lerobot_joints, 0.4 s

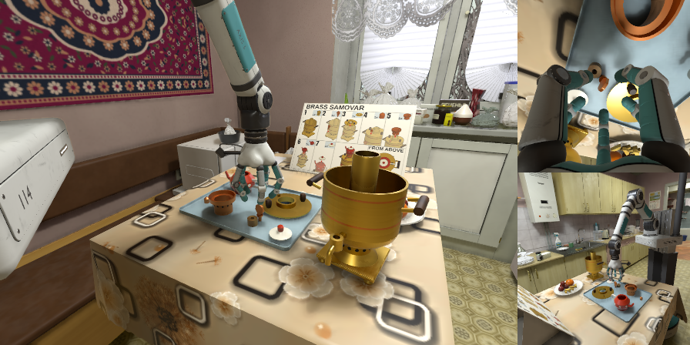R joints -27 47 100 0 34 27, 541 242 843, -1 0 -100, 100 0 -1, 61, tips 0 -39 147, 37 -12 147, 23 31 146, -23 31 146, -37 -12 147. Torso joints 730. Base. Camera 249 -301 1135, 45 82 -35, 87 -49 -3
{"j1.pos": -26.6, "j2.pos": 46.5, "j3.pos": 100.1, "j4.pos": 0.0, "j5.pos": 33.6, "j6.pos": 26.6, "grip.pos": 39, "thumb_x.pos": 0.0, "thumb_y.pos": -38.7, "thumb_z.pos": 147.0, "index_x.pos": 37.5, "index_y.pos": -12.1, "index_z.pos": 147.0, "middle_x.pos": 22.7, "middle_y.pos": 31.3, "middle_z.pos": 146.1, "ring_x.pos": -22.6, "ring_y.pos": 31.3, "ring_z.pos": 146.1, "little_x.pos": -37.4, "little_y.pos": -12.1, "little_z.pos": 147.0, "t1.pos": 730.0, "forward.pos": 0.0, "left.pos": 0.0, "turn_left.pos": 0.0}

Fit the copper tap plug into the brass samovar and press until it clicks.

{"j1.pos": -25.8, "j2.pos": 47.7, "j3.pos": 99.8, "j4.pos": 0.6, "j5.pos": 32.6, "j6.pos": 13.8, "grip.pos": 28, "thumb_x.pos": 0.0, "thumb_y.pos": -28.9, "thumb_z.pos": 147.0, "index_x.pos": 28.7, "index_y.pos": -9.3, "index_z.pos": 147.1, "middle_x.pos": 18.9, "middle_y.pos": 24.8, "middle_z.pos": 146.9, "ring_x.pos": -18.8, "ring_y.pos": 24.8, "ring_z.pos": 146.9, "little_x.pos": -28.6, "little_y.pos": -9.3, "little_z.pos": 147.1, "t1.pos": 730.0, "forward.pos": 0.0, "left.pos": -0.2, "turn_left.pos": 0.0}
